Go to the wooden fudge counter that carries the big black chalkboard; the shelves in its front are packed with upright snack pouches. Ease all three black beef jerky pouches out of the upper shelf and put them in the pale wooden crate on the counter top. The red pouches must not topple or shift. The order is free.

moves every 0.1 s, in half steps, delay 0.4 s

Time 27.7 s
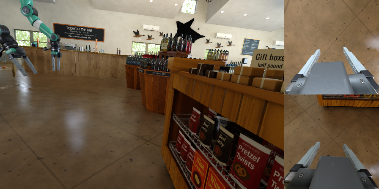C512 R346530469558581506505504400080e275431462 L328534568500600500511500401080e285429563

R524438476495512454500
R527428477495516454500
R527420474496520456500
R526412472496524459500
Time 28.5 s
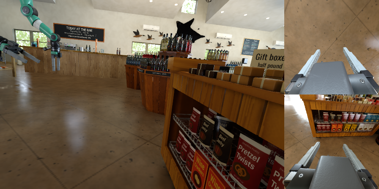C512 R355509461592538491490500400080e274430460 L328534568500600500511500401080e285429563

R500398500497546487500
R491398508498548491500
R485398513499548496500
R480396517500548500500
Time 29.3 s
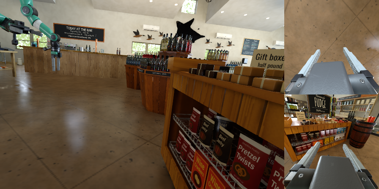C512 R356473460581519444443501418080e276430454 L328534568500600500511500401080e285429563

hold
R497490500
R500498500499502498500
hold
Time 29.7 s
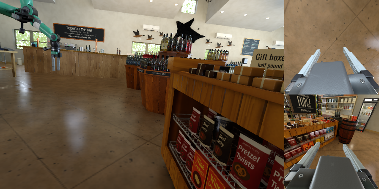C512 R352459463566521428426500432080e280431459 L328534568500600500511500401080e285429563

hold
hold
R502502499 L500502500
R500510500e499510498 L500510500e500510500
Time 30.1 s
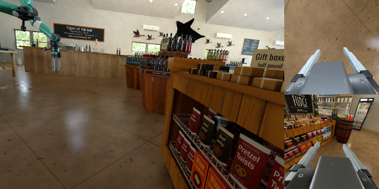C512 R352458463565521427425500434080e281431460 L328534568500600500511500401080e285429563

R500520500e499522498 L500522500e500522500
R500532500e499536498 L500534500e497536500
R500544500e500544500 L500544500e500544500
R500554500e500550500 L500554500e507548502
R500562500e501552502 L500562500e514548501
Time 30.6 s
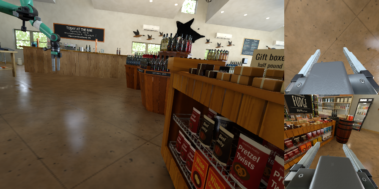C512 R352459463565521427425500434080e281432460 L328535568500600500511500401080e286431563

R500560500e501552502 L500562500e514548501
R500556500e500552500 L500556500e506550500
R500552500e500552500 L500552500e500552500
R500552500e500552500 L500552500e500552500
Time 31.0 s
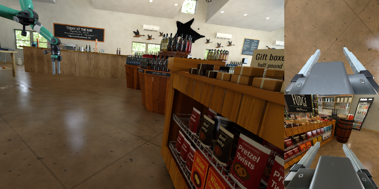C512 R352467463565521426425500434080e281440461 L328544568500600500511500401080e287439563

R500550500e500552500 L500550500e497552500
R500550500e500552500 L500550500e499552498
R500552500e500552500 L500552500e500552500
R500552500e500552500 L500550500e497552500
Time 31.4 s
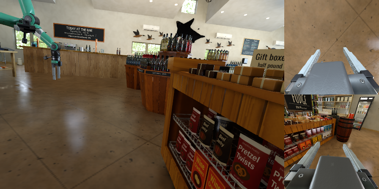C512 R352477463565521427425500434080e281450461 L328554568500600500511500401080e288448564

R500552500e500552500 L500550500e500552500
R500548500e500550500 L500548500e497552500
R500550500e500550500 L500550500e500550500
R500550500e500550500 L500550500e500550500
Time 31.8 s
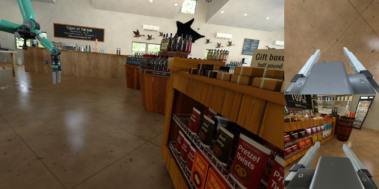C512 R352486463564521426425500434080e281459461 L328563568500600500511500401080e288457564

R500550500e500550500 L500552500e503550500
R500550500e500550500 L500550500e500550500
R500550500e500550500 L500550500e500550500
R500550500e500550500 L500548500e497550500
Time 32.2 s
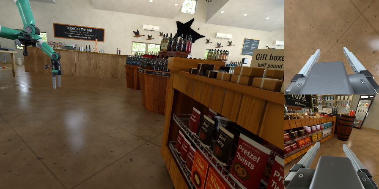C512 R352495463565521427425500434080e281468461 L328572568500600500511500401080e288466564

R500548500e500550500 L500550500e500550500
R500548500e500550500 L500548500e497550500
R500546500e499550498 L500546500e496552498
R500540500e499550498 L500540500e486554499
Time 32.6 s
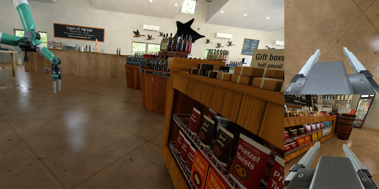C512 R352504463565521427425500434080e281476461 L328581568500600500511500401080e288475564

R500530500e497542497 L500530500e486546499
R500518500e499526498 L500518500e490528498
hold
R500502500
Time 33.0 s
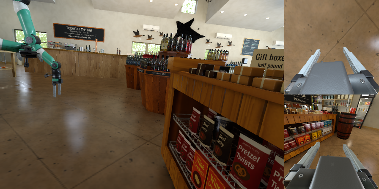C512 R352512463565521427425500434080e281483461 L328588568500600500511500401080e287481564

hold
hold
R500502500
R500506500 L500506500e500506500
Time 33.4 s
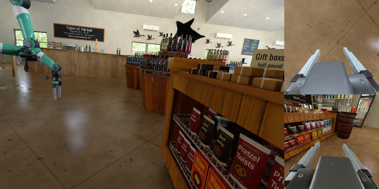C512 R352515463565521427425500434080e281489460 L328592568500600500511500401080e285487563

R500516500e500516500 L500516500e500516500
R500528500e500528500 L500528500e500528500
R500540500e500540500 L500540500e500540500
R500550500e500548500 L500550500e503546500
R500560500e501552502 L500560500e513548502
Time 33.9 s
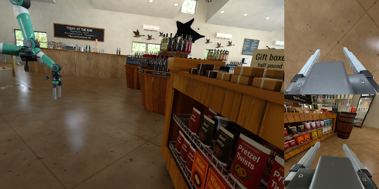C512 R352516463565521427425500434080e281489460 L328593568500600500511500401080e285488563

R500560500e501550502 L500560500e514548501
R500556500e501550502 L500556500e508548501
R500552500e500550500 L500552500e503550500
R500552500e500550500 L500550500e500550500
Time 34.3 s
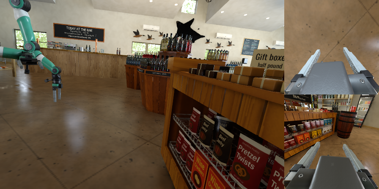C512 R352523463565521427425500434080e281497460 L328600568500600500511500401080e286496563

R500552500e500550500 L500552500e503550500
R500550500e500550500 L500550500e500550500
R500550500e500550500 L500552500e503550500
R500548500e500550500 L500550500e499550498
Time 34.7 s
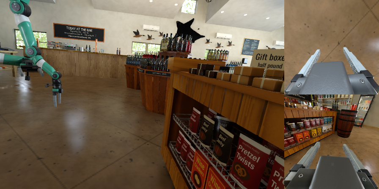C512 R352533463565521426425500434080e281506461 L328610568500600500511500401080e287504564

R500552500e500550500 L500552500e500550500
R500550500e500552500 L500548500e497552500
R500552500e500550500 L500550500e500552500
R500550500e500550500 L500550500e500550500
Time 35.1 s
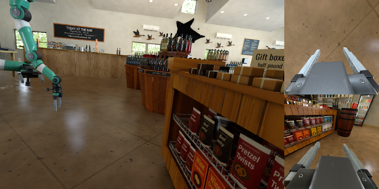C512 R352542463565521427425500434080e281515461 L328619568500600500511500401080e288513564

R500548500e500550500 L500550500e500550500
R500548500e500550500 L500548500e497550500
R500550500e500550500 L500550500e500550500
R500550500e500550500 L500548500e497550500
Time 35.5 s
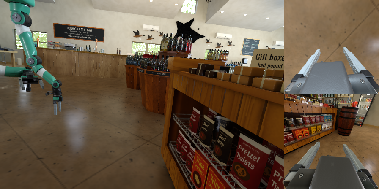C512 R352551463565521427425500434080e281524461 L328628568500600500511500401080e288522564

R500550500e500550500 L500550500e500550500
R501548502e500550500 L500550500e500550500
R500550500e500550500 L500550500e500550500
R500546500e499550498 L500546500e494552500
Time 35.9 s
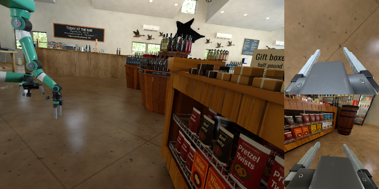C512 R352559463564521426425500434080e281530461 L328636568500600500511500401080e288529564

R500538500e497550497 L500538500e483554499
R500526500e497538497 L500526500e485542497
R500514500 L500514500e492524499
hold
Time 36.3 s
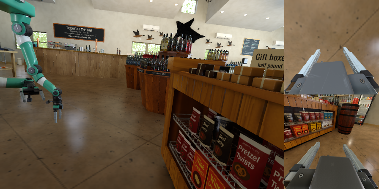C512 R352569463565521427425500434080e281541461 L328645568500600500511500401080e287540564

hold
hold
hold
hold
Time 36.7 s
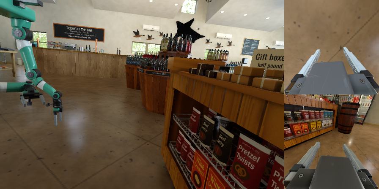C512 R352573463565521427425500434080e281546460 L328650568500600500511500401080e285545563

B502499501
B506496502
B511493503
B516489505
B522486507
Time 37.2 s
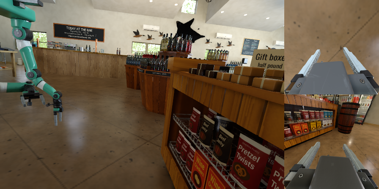C512 R352573463565521427425500434080e281546460 L328650568500600500511500401080e286545563

B526484508
B531481510
B535478511
B539476512
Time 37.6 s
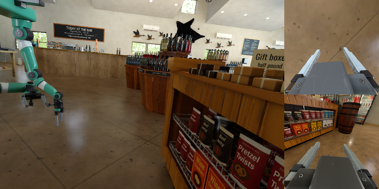C512 R356573461565521427425500433080e285546458 L331650567500600500512500401080e289545561

B543473513
B547471515
B550469516
B553467517
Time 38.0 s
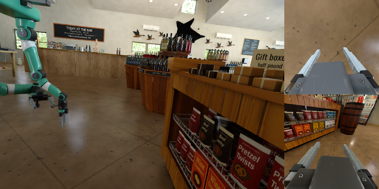C512 R374573457567521429428500431080e305546450 L345650561500600500515500401080e305545553

B556465518
B558464519
B561463519
B563462519
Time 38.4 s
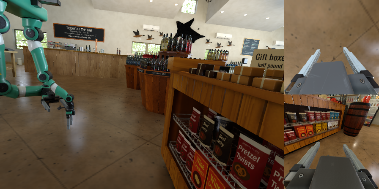C512 R397573451570521432431500428080e330546441 L364650554500600500520500402080e325545544

B564461520
B564460521
B565459521
B566459521
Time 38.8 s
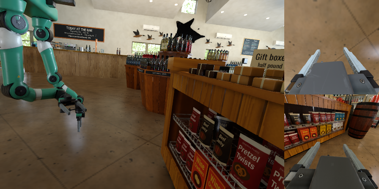C512 R423573446574521436434500425080e353546434 L385650547500600500524500403080e344545537

B566460521
B565460520
B564461520
B563461520
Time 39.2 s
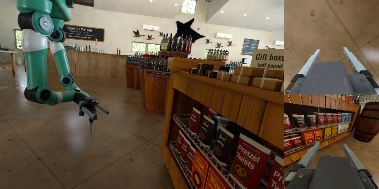C512 R460573441578521441439500420080e395546424 L415650540500600500531500405080e378545526

B561462519
B559464518
B556465518
B554467517
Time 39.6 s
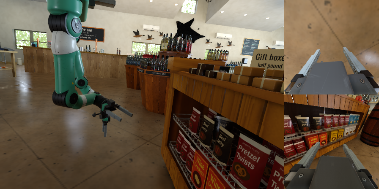C512 R489573439581521445444500417080e420546419 L439650535500600500536500407080e399545520

B551469516
B547471515
L498500501 B543473514
B540475513
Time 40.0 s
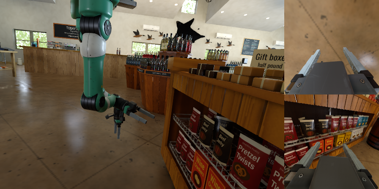C512 R523573439584521450449500414080e459546414 L467650532500600500541500409080e431545513

B536477511
B531480510
B526483508
B522486507
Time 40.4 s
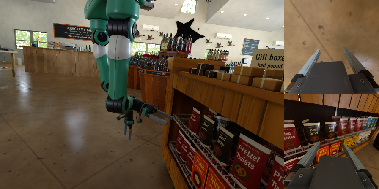C512 R546573440586521454453500412080e483546413 L487650530500600500545500411080e451545511

B517489506
B512493504
B507496502
hold
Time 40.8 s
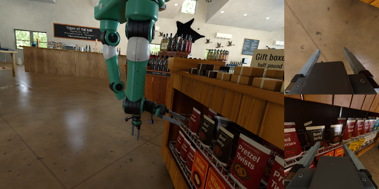C512 R561573441587521456455500411080e495546412 L499650529500600500547500412080e461545509

hold
hold
hold
hold
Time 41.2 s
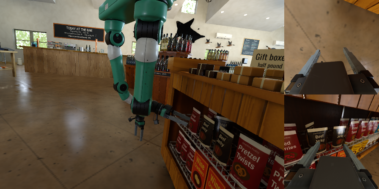C512 R567573441588521457456500410080e502546412 L505650529500600500549500413080e467545509

R511500472
R524500445500498500500
R541500419500496500500
R553500415
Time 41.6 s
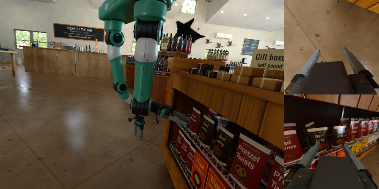C512 R567573441588521457456500410080e502546412 L504650529500600500548500413080e467545509

R558500429
R552502450
R536502474
hold
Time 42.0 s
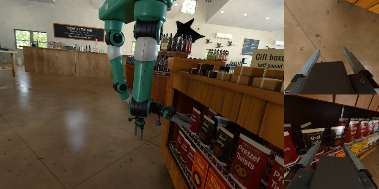C512 R572573432588521458457500410080e498545402 L504650529500600500548500413080e467545509

hold
hold
R500500500
R504500499
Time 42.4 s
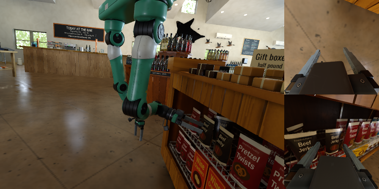C512 R580574423588521458457500410080e494545401 L504650529500600500548500413080e467545509

R526502491500502500500
R548506482500504500500
R561506476
R564506474500504500500
R560506472
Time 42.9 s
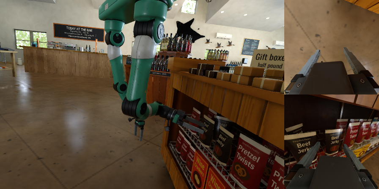C512 R581574423588521458457500410080e494545401 L504650529500600500548500413080e467545509

R557506472
R553504476
R549502477500498500487
R533502483
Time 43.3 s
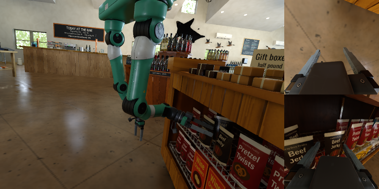C512 R592575418587521456455500411080e495546407 L504650529500600500548500413080e467545509

R514502488500500500474
R501502492
R496502493500500500485
R496500493
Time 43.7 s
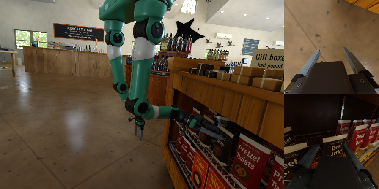C512 R600575415587521456455500411077e497546410 L504650529500600500548500413080e467545509

R498500491500500500487
R498500491
R499500493
hold
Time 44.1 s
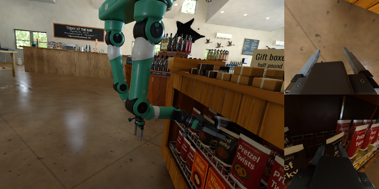C512 R601576413587521456455500411041e497546411 L504650529500600500548500413080e467545509

hold
hold
R503500500500498500521
R509500498500496500500
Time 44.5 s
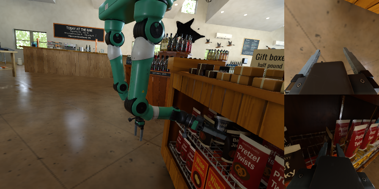C512 R601576412587521456455500411028e496546410 L504650529500600500548500413080e467545509

R520500496500492500500
R533500490500488500500
R546500489500482500500
R552498487502480499494
R548498488502480499500
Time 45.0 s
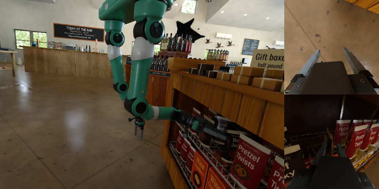C512 R602576411588521458457500410049e496546411 L504650529500600500548500413080e467545509

R539500490500484500479
R526500493500488500500
R516500497
R507500499500496500500
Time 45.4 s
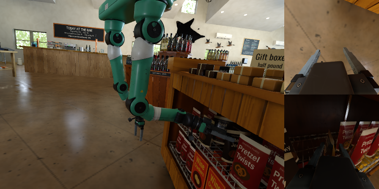C512 R611575409592521468467501406043e497546413 L504650529500600500548500413080e467545509

hold
hold
hold
R500500500500500500497
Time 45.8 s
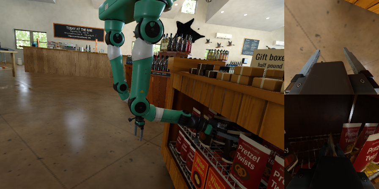C512 R614576408594521473473500404028e498546413 L504650529500600500548500413080e467545509

hold
R500500500500500500497
hold
R500500500500500500497
hold
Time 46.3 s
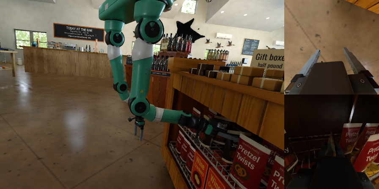C512 R614576408594521474473500404025e498546413 L504650529500600500548500413080e467545509

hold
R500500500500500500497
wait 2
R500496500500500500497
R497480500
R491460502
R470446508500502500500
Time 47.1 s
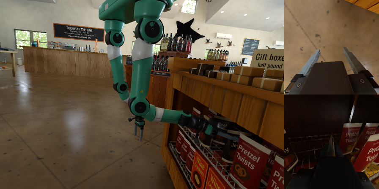C512 R614576408594521474473500404020e498546413 L504650529500600500548500413080e467545509

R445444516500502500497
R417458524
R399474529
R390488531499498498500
